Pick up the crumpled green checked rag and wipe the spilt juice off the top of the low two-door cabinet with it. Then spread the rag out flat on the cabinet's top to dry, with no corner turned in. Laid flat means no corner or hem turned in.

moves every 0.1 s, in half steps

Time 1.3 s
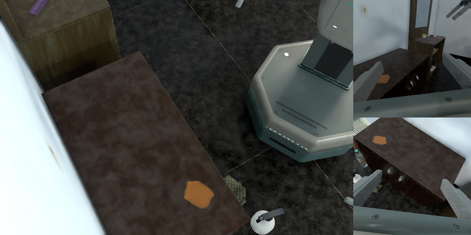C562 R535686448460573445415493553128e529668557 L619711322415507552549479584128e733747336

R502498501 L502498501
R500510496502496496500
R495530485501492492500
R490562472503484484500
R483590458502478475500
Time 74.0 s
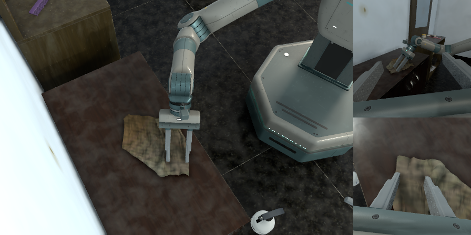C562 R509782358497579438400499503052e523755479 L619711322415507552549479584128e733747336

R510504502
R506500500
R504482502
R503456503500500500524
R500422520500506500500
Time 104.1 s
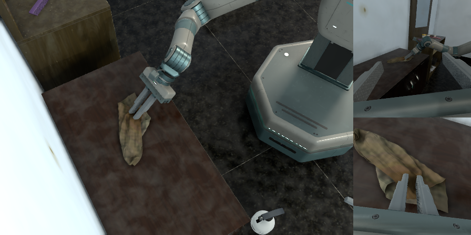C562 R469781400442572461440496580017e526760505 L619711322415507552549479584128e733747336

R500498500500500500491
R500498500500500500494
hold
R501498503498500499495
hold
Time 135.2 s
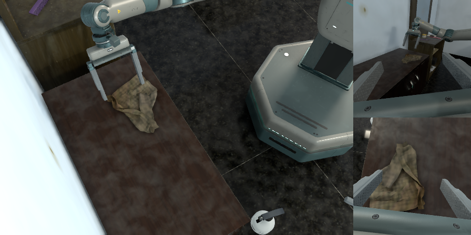C562 R462758411524587456412500452126e508723494 L619711322415507552549479584128e733746336

R488542519512502512460
R479574530520502519460
R474596537525502523460
R476600531522500520460
R484592523515500515460
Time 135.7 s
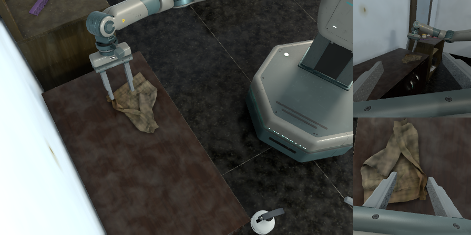C562 R459769415515593466412496452066e509726496 L619711322415507552549479584128e733746336

R493576512508500508460
R498558506503500503460
R501536503502500501488
R500518500500500500511
R496504498501500498500
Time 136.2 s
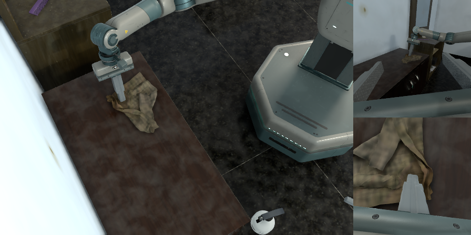C562 R457783417511595470412495452000e510730497 L619711322415507552549479584128e733746336

R493502495502500496522
R490502494
R488502493503500497510
R486502492
R486502492501500498511
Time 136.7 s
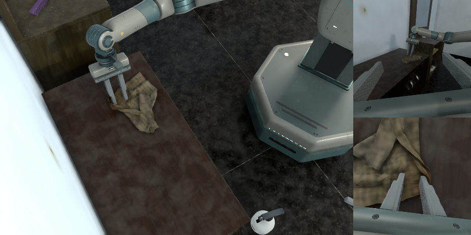C562 R455783416513595472412498452033e510728491 L619711322415507552549479584128e733746336

R487502490
R486502492500500500510
R486502492
R486502492502500501511
R486502492
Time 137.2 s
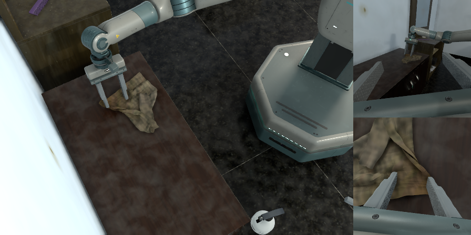C562 R452783414514595472412499452064e509726486 L619711322415507552549479584128e733746336

R486502492500502500511
R486502492
R486502492501500498512
R486502492
R488502493503500499511
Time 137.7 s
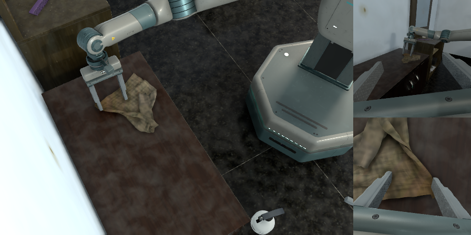C562 R449783413514595472412499452086e509724480 L619711322415507552549479584128e733746336

R488504493
R486504492501500498511
R486504492501500498500
R488504493
R493504495
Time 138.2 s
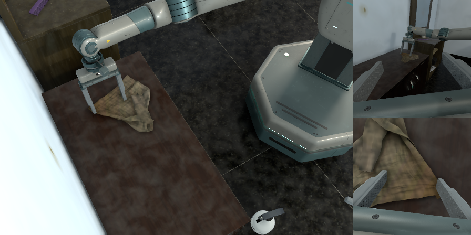C562 R446783411515595472412499452107e510719472 L619711322415507552549479584128e733746336

R499500497
R502480501
R506456502501502498507
R518428503495504496500
R536406508490508494500
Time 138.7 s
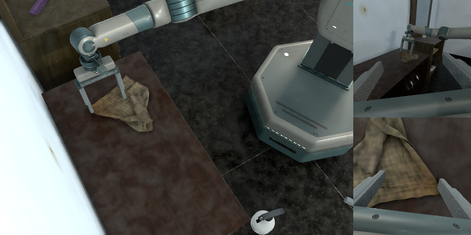C562 R446778411515595472412500453115e509717473 L619711322415507552549479584128e733746336

R555398514482512492510e488530601
R572394519476514490500
R577400519474516489504
R568414518477514488500
R551440513482510490500
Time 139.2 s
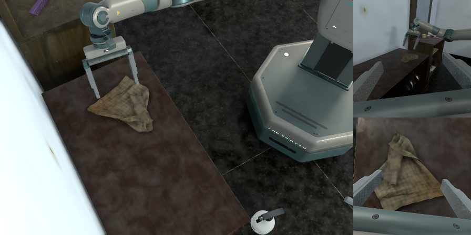C562 R456761413516590459408499460128e508723496 L619711322415507552549479584128e733746336

R532466507
hold
hold
hold
hold
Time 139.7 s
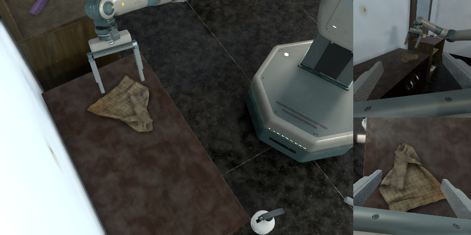C562 R461755414518587454407500463128e508724500 L619711322415507552549479584128e733746336

R501504509498506499477
R499514517496514498460
R498526532494526500460
R497534542492534499460
R496540550489542500460
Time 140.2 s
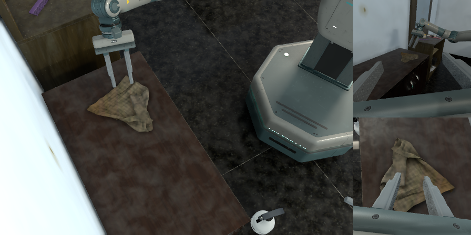C562 R461760419512585449403499477037e510727509 L619711322415507552549479584128e733746336

R496542555487544499460
R496544555487546499463
R496544555487546499500
R497548553487544499500
R498552551490540498500
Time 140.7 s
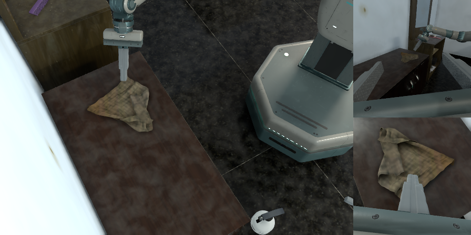C562 R459769430494580441400499509000e516726533 L619711322415507552549479584128e733746336

R499558539492530499500
R501562524
R502560512498508499500
R502550505
R501532503
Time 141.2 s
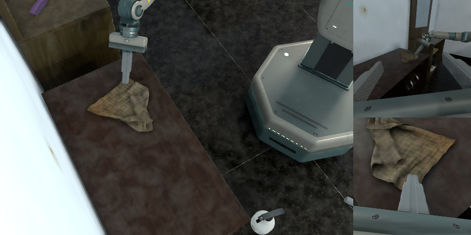C562 R459781434489579440402501519000e520726542 L619711322415507552549479584128e733746336

R503516503
R511504515499506502500
R521500528500512500500
R529500538500518500500
R532500542500520500500e521470552
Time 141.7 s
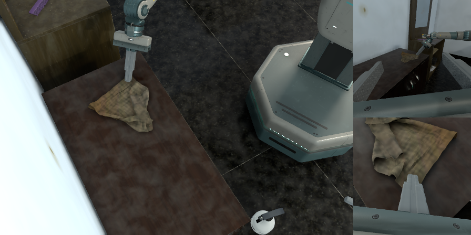C562 R462782438484578440403500526000e522723546 L619711323415507552549479584128e733746336

R535500545500520500500e530494552
R538500549500522500500e539520551
R537500552503522499500e544534549
R533500551503522499500e543538542
R524488541503516499500e534530532
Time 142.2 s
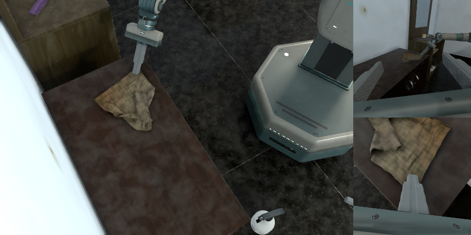C562 R468782447476579443408500540000e529726557 L619711322415507552549479584128e733746336

R515470526500510500500e518510519
R508442506500508500517
R505416483500512500500
R507402462503522499540
R510398441503532499534
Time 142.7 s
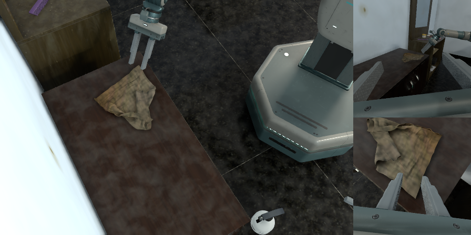C562 R470770446471579447413501549051e530724558 L619711322415507552549479584128e733746336

R512402429503540499540
R512406425503544499534
R512408425501544498535e434296414
R513412427501544498500e446288395
R515422433501538498514
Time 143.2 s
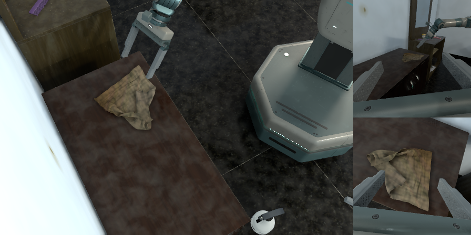C562 R472752431457580459431500572127e517692544 L619711322415507552549479584128e733746336

R515438443501530498500
R511456459501522498500
hold
R504488491
hold
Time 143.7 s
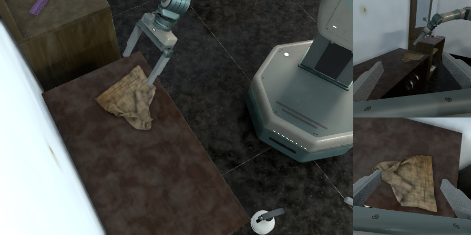C562 R473745425453581465440500580128e514673531 L619711322415507552549479584128e733746336

hold
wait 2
Re496522505
Re494534504
Re493544506
Re494540504
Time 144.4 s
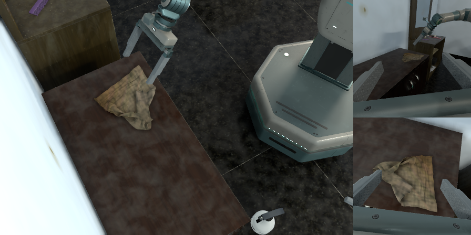C562 R474745425453581465440500580128e513677532 L619711322415507552549479584128e733746336

Re494538500
Re495534502
Re496530500
Re496526498
Re496526498
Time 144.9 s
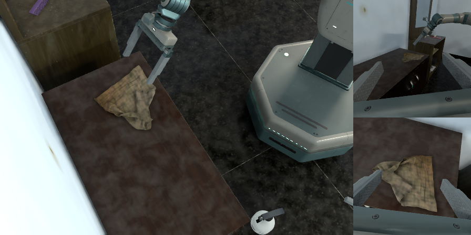C562 R474745425453581465440500580128e512684533 L619711322415507552549479584128e733747336

hold
Re496524498
hold
Re496524498
hold
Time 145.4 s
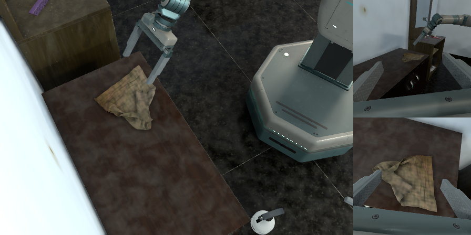C562 R473745425453581465440500580128e512688533 L619711322415507552549479584128e733746336

hold
hold
hold
hold
R495512491499508497470
R486530481499516497460
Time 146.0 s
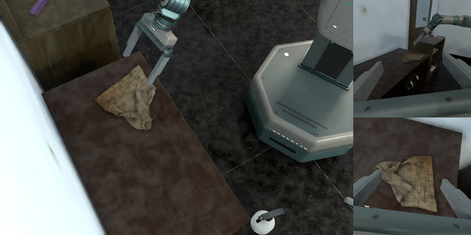C562 R473745425453581465440500580128e512690533 L619711322415507552549479584128e733746336

R475556466499528493460e479466426
R469576455499538491460e475448399
R463586450498544490460e477432369
R461592449498548488460e482430351
R461594449498548488463e489436339
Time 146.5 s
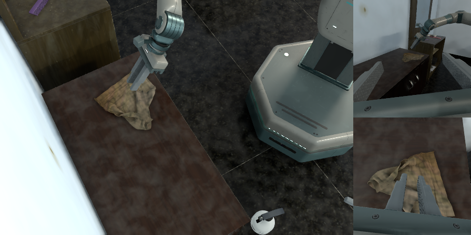C562 R468758417451584475459504591023e507680513 L619711322415507552549479584128e733746336

R462594451498544490500e497446336
R472590464499534493500e504460356
R483582478499522497500e508474384
R493568491e509484412
R499554497e507490436
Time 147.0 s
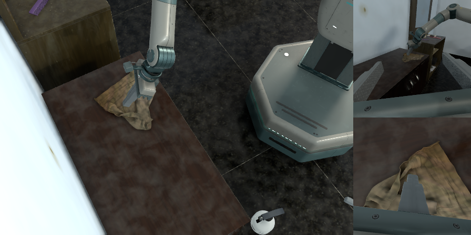C562 R461778409451586487485506599000e508672487 L619711322415507552549479584128e733746336

R500534500e506492459
hold
hold
hold
hold
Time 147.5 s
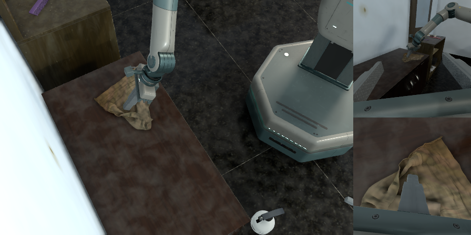C562 R461782409451586487485506599000e508671482 L619711322415507552549479584128e733746336

R502500494503500499511
R505500489504500500523
R504502484506500500500
R505502483504500500511
R505502483504500500500
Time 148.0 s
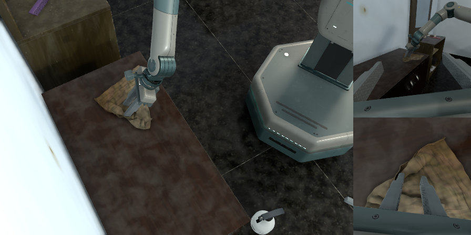C562 R462782406451587490485503599034e509670478 L619711322415507552549479584128e733746336

R504502484503500499511
R503502482
R505502483500500500512
R505500483
R505502483500500500511
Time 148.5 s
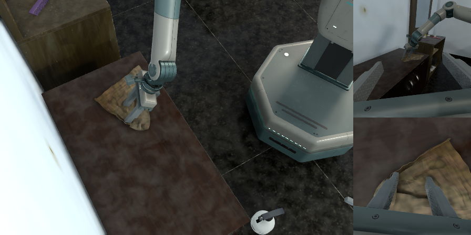C562 R462782403451587491485502599058e510670474 L619711322415507552549479584128e733746336

R503502482
R503502482500500500511
R503502482
R505502483500498500512
R505502483e507500473
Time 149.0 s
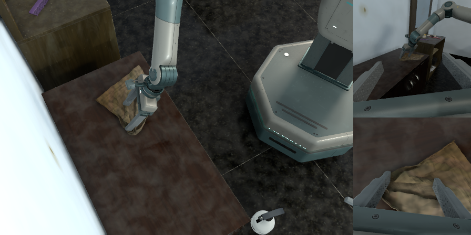C562 R463782399451586492485501599092e511670470 L619711322415507552549479584128e733746336

R505502483500500500511e509498469
R503500482e509498467
R505500483500500500511e509498467
R505502483e511496470
R505502483500500500512e511498470
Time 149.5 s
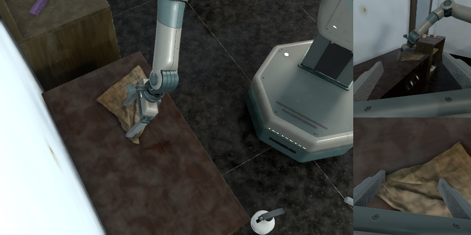C562 R463782396450586492485500599126e513669464 L619711322415507552549479584128e733746336

R503502482e511500470
R504502484e510500472
R504500486e507502477
R503498493e504502484
R501480498
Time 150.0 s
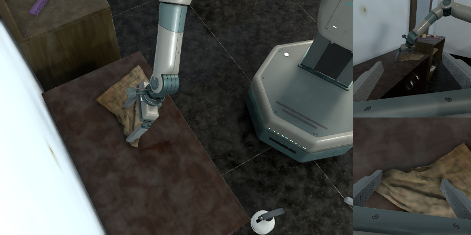C562 R464782393450586493485500599126e515668460 L619711322415507552549479584128e733746336

R503456503500498500500
R507426509499488502500
R514408519498478504500
R521404528498468506500
R527410533495460507500
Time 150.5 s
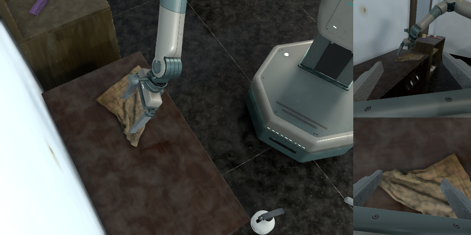C562 R466768396450585485473501596126e515659469 L619711322415507552549479584128e733746336

R531418539495456507500
R533422540494454508500
R535422541496452509500
R535422541496452509500
R536424539496454509500
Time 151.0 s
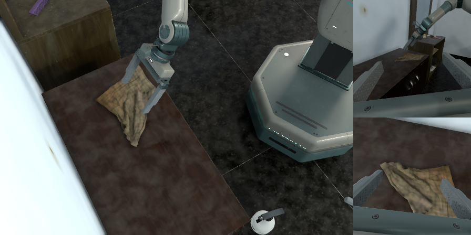C562 R472754403452582468446501584126e515650494 L619711322415507552549479584128e733746336

R533428535497458507500
R529440529497464507500
R520454524498474506500
R514472514499484502500
hold
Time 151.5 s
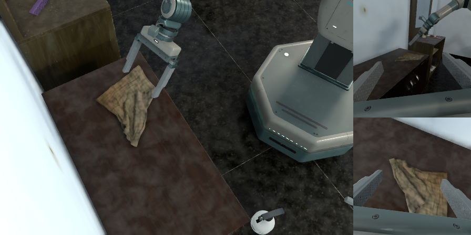C562 R477742409458579455428500569126e517649512 L619711322415507552549479584128e733747336

hold
hold
R502498501
hold
R498508506498498499470
R491524511498494499500
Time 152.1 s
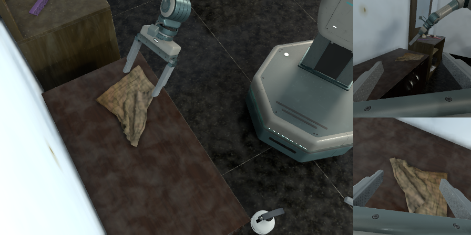C562 R477743409458579455427500568106e518648513 L619711322415507552549479584128e733746336

R480550522499488497460
R470574531500484496460e482546516
R460596538499480493460e480550511
R456608542499476493460e480548500
R455612544499476493460
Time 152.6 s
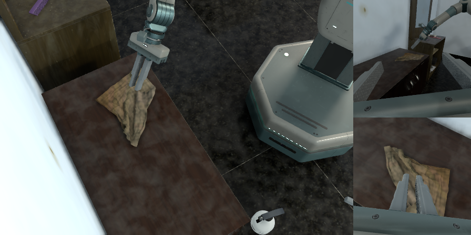C562 R470760415468580450419504559001e514657516 L619711322415507552549479584128e733746336

R459608541498478495485
R467600532498484495500
R478586521499490497500
R488570512500494500500
R496556505e486542488
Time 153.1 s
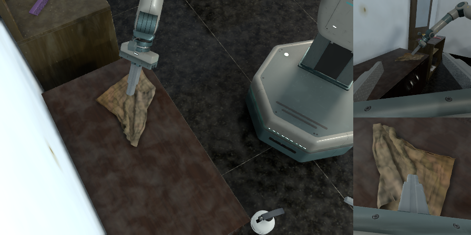C562 R464778420475581447414507551000e511666513 L619711322415507552549479584128e733746336

R499540502e489538495
hold
R504508500499500502511
R510502498503500503500e498502490
R515502495503500503512e498498488
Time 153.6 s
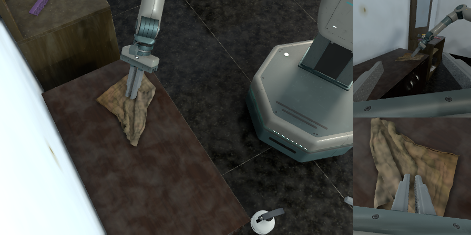C562 R465782420474581447414505550022e509671514 L619711322415507552549479584128e733746336

R518502493503500503500e498504495
R518502493503500503511e497512501
R518502493e498516506
R518502493501500503512e497514501
R518500493e497512501
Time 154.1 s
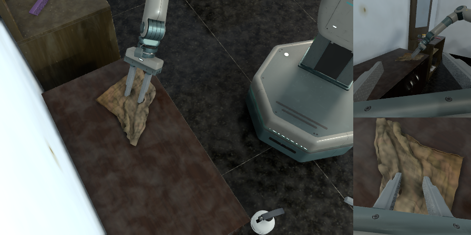C562 R468782418472581448414502550046e509673515 L619711322415507552549479584128e733747336

R518500493500500500511
R519500491500500500500
R518500493500500500511
R519500491
R518500493500500500512
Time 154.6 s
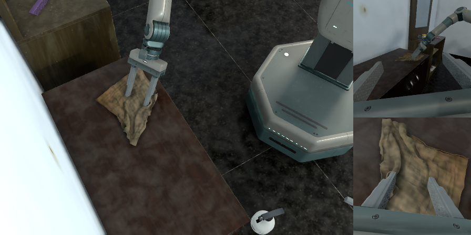C562 R471782416471580448414502550080e509675516 L619711322415507552549479584128e733746336

R519500491
R519500491500500500511
R519500491
R519500491500500500511
R518500493
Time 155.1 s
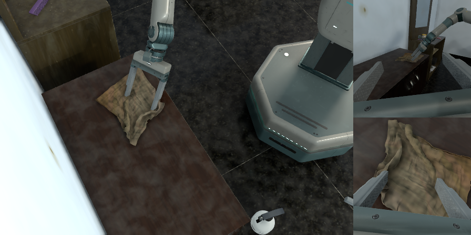C562 R474782414471580448414501550103e509677516 L619711322415507552549479584128e733746336

R518500493501500498512
R518500493501500498500
R519500491501500498511
R519502491500500500500
R516502492
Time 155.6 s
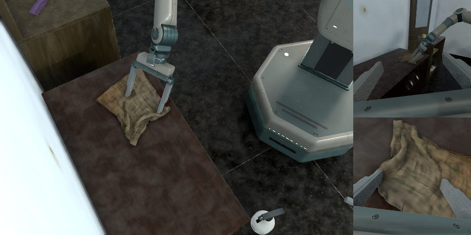C562 R477782413471581449414501550126e508678515 L619711322415507552549479584128e733746336

hold
R507490499
R506470500
R508440501
R515410500499502502500
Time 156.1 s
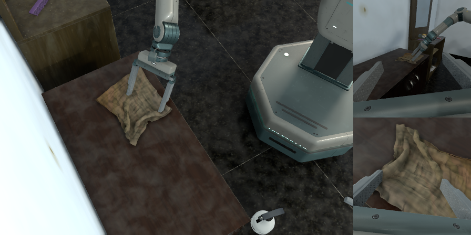C562 R478779412471581448414501550126e509676517 L619711322415507552549479584128e733746336

R526390500499504502500e518450529
R535384499497508503500
R539394501497508503500
R534416501497508503500
R524442499
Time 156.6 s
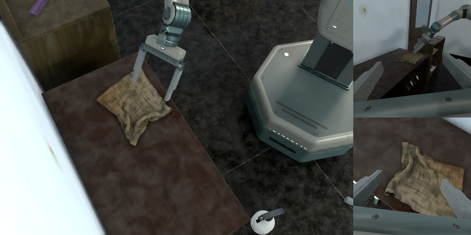C562 R485757412467579448416500555126e512670524 L619711322415507552549479584128e733746336

R513468499
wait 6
R500496500
hold
hold
hold
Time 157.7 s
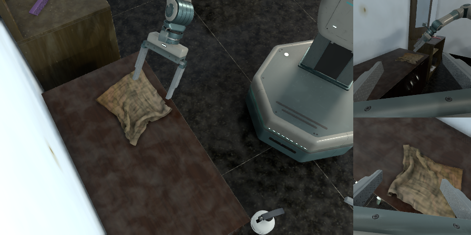C562 R485755412466579448416501555126e513668525 L619711322415507552549479584128e733746336

R481504503499502502490
R461512505499504502466
R430522507499508502500
R407530511499512502474
R387536511497516501500
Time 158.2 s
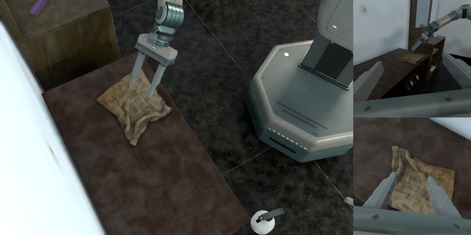C562 R474758413464578450419500559065e512669524 L619711322415507552549479584128e733746336

R378538512497516501474
R374540512497516503500
R373540514498516504492
R377538514498516504500
R386534513498516504500
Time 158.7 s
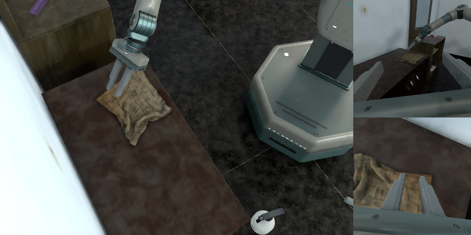C562 R449767415458577453426500567030e509671514 L619711322415507552549479584128e733746336

R407528511498512504500
R429520509499510502500
R456510506499506502500
hold
hold
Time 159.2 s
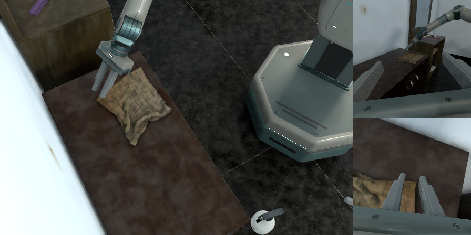C562 R437771417454577455430500571030e508673507 L619711322415507552549479584128e733746336

hold
hold
R504512500500500500470
R504528500
R504542500
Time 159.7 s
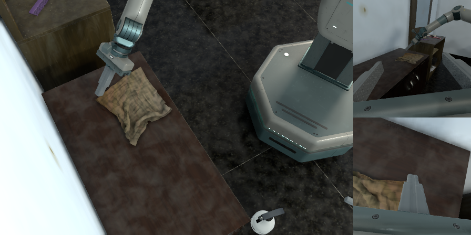C562 R437773416454577455430500571000e508674506 L619711322415507552549479584128e733746336

R504548500
R504546500
R504540500
R502526501
R498514504
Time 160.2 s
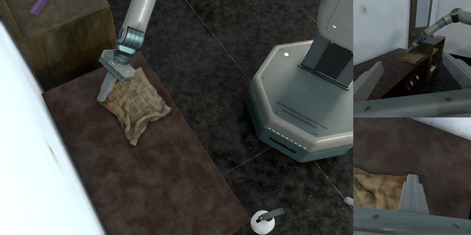C562 R438782416454577455430500571000e506679504 L619711322415507552549479584128e733746336

R487504510
R473500519
R458500528
R449500533
R449500535
